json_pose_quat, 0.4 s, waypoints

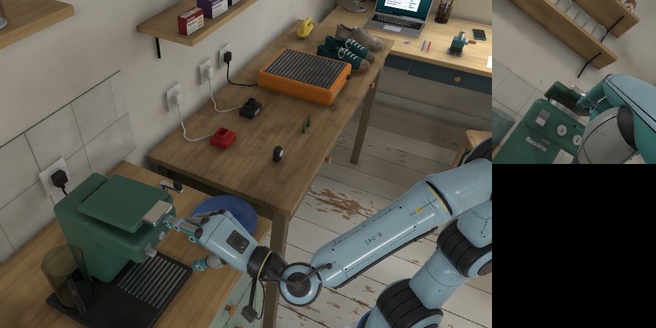R 402 537 224, 61 59 -53, 38 38 85, 82, tips 18 -13 147, 18 122 148, 7 52 88, -12 47 79, -26 46 71. Camera -158 582 930, 71 -23 -66, -29 -96 2
{"arm": {"position": [0.402, 0.537, 0.224], "rotation": [0.189, 0.337, 0.808, 0.446], "gripper": 0.082, "thumb": [0.018, -0.013, 0.147], "index": [0.018, 0.122, 0.148], "middle": [0.007, 0.052, 0.088], "ring": [-0.012, 0.047, 0.079], "little": [-0.026, 0.046, 0.071]}}

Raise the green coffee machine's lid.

{"arm": {"position": [0.412, 0.549, 0.310], "rotation": [0.187, 0.336, 0.809, 0.444], "gripper": 0.083, "index": [0.018, 0.125, 0.147], "ring": [-0.012, 0.047, 0.080], "little": [-0.025, 0.046, 0.071]}}
